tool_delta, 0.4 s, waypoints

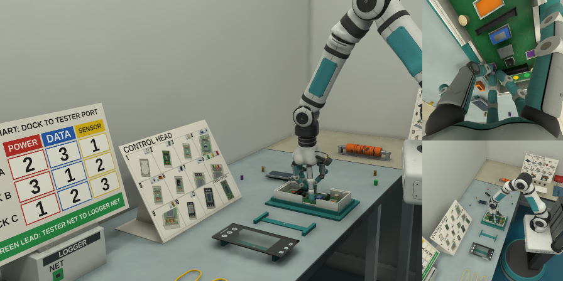R 317 564 1560, 8 99 11, -91 3 42, 10, tips 0 -12 147, 106 -35 135, 8 11 147, -7 11 147, -104 -34 137. Base. Camera 616, -1 25 97, 100 3 0

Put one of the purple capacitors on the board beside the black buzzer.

R498500504500500500490t500502499i500500499m498499499r502498499l496499496 B500500500
